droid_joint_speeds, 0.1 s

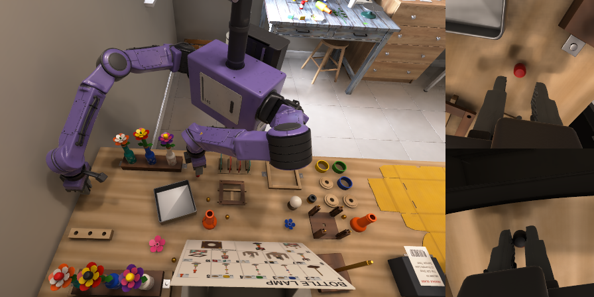R joints 111 12 38 58 -33 -75 99, 662 -191 61, 11 -12 -99, -74 -68 0, 16. L joints 127 23 54 131 -56 -64 76, 321 59 61, 0 0 -100, -55 -84 0, 31. Torso joints 649. Base. Camera 625 390 833, -47 -34 -81, -64 77 5

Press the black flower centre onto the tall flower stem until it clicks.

[0.66, 0.25, 0.00, 0.91, -0.02, 0.02, -0.01, 1.00, -0.01, -0.01, 0.00, -0.01, 0.01, 0.00, 0.00, 0.67, 0.000, 0.000, 0.000, 0.00]
